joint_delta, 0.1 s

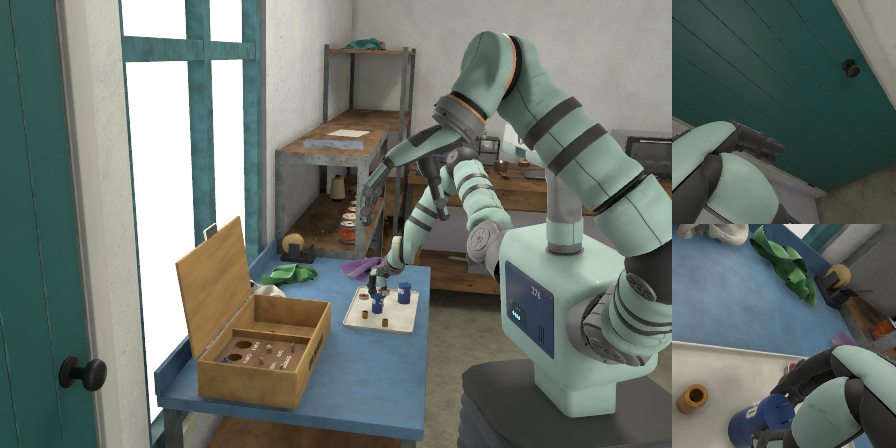R joints 38 126 -88 123 43 -45 142, 239 -616 55, -1 0 -100, 34 -94 0, 27, tips 13 18 105, 18 58 105, 4 58 105. L joints 140 79 -78 80 145 -126 78, 465 289 568, 0 0 -100, -100 0 0, 81, tips 13 10 103, 18 -89 104, 3 -90 105. Torso joints 221. Base. Camera 683 955 758, -19 -94 -28, -98 19 3

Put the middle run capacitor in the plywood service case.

R499519511508520507478485t501512498i499492498m500496498 L500501500500500500500500 B500500500
